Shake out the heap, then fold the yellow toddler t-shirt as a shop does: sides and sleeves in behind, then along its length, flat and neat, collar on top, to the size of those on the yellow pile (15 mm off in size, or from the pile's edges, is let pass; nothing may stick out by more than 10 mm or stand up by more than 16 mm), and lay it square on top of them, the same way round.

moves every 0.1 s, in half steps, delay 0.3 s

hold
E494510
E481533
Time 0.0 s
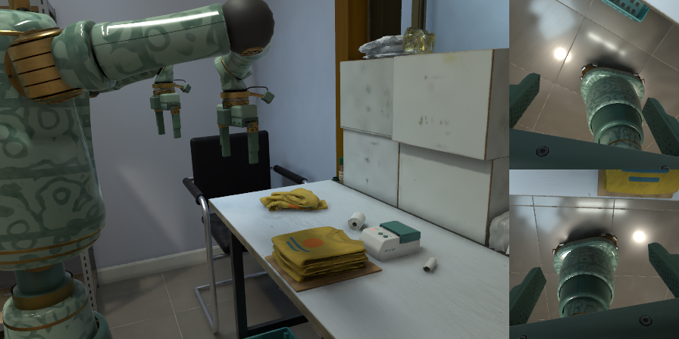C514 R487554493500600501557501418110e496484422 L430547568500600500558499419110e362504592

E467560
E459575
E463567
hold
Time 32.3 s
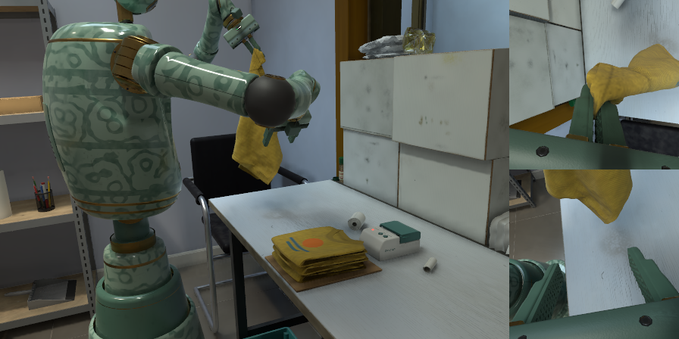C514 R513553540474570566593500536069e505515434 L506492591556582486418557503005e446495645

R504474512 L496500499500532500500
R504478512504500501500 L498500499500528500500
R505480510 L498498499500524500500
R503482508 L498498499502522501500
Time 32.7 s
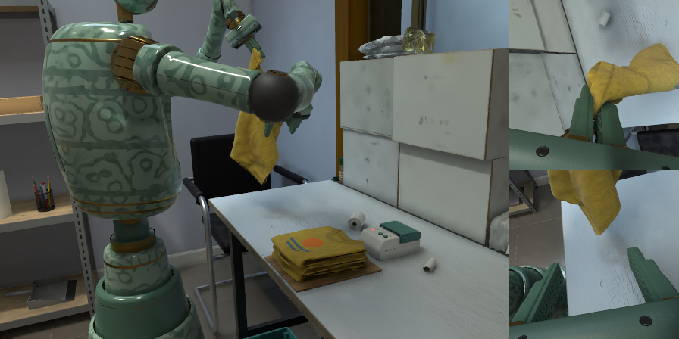C514 R514547543474569568593500536069e507513436 L506492591550582472421557524005e447501644

R502486507502500501500 L498498499500518500500e507508492
R500490504 L498498499500512500500
R499494502 L498500499500506500500
hold
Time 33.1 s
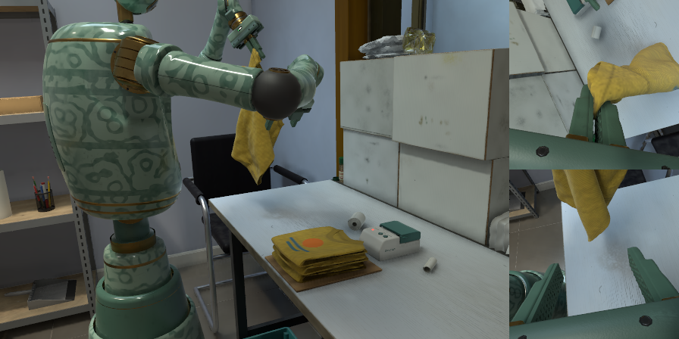C514 R515542545473567569593500536069e508512438 L506492591544582463427556539005e447503644

L498500499500502500500
R500498500
hold
hold
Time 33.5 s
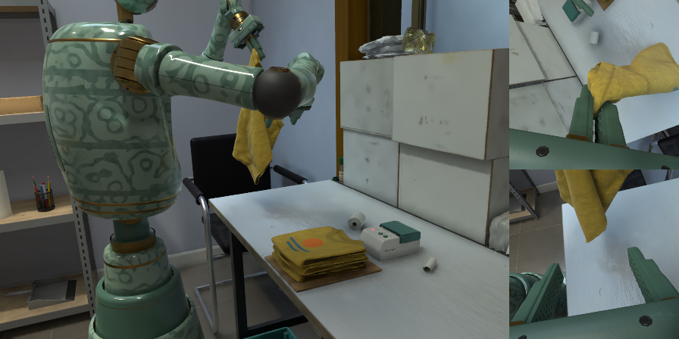C514 R516541546473567569593500536069e508512439 L506492591541582460430557543005e448504643

hold
R498498499
R496498499
hold
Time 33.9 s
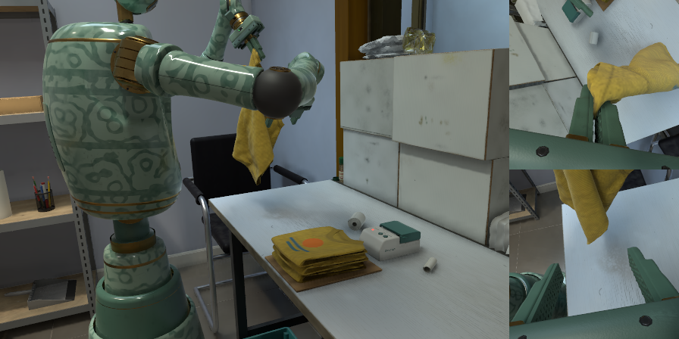C514 R516541546473567569593500536069e508512439 L506492591541582460430557544005e448504643

hold
hold
R500500494 L497500507
R501500487498500499497 L493504517
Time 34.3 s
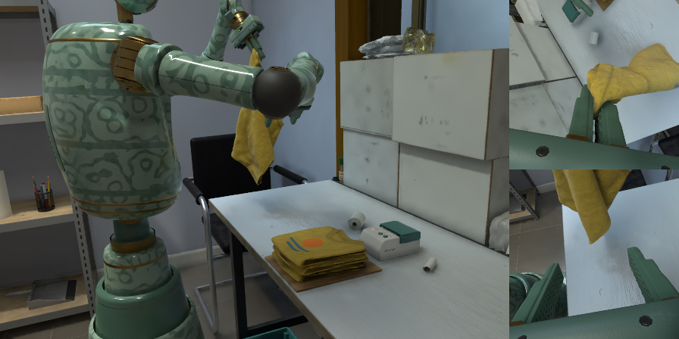C514 R515541546473567569593500536069e508512439 L506492591541582460430557543005e448504643

R501500477494500498500 L488510532
R500500468493500497500 L484514545
R501502460491500496500 L483520555
R503502454489500496497 L480524561
R503502448489500496500 L480528561502500501500
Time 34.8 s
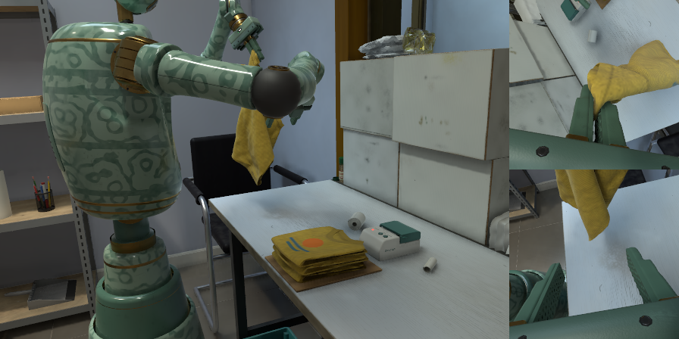C514 R516541543473568568593500536066e507511437 L505493595541582460430557543004e445505645

R504502446487500495500 L480530563
R505502444487500495500 L482530557
R505502448487500495496 L483532549
R506504451487500495500 L488534536
